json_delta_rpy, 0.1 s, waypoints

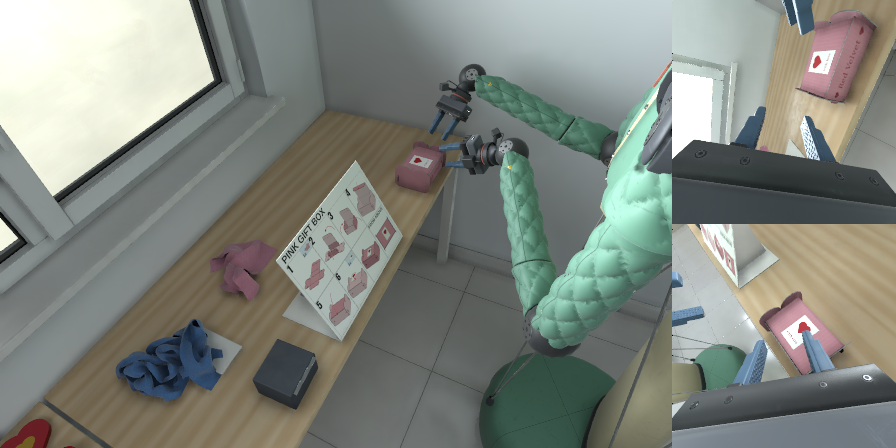R 705 -332 925, 19 69 -70, 95 -31 -5, 50. L 609 -199 951, 92 -3 -39, -39 -5 -92, 50. Base. Camera 156 858 1802, 48 -53 -70, -80 -59 -10

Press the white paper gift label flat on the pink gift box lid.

{"done": true}
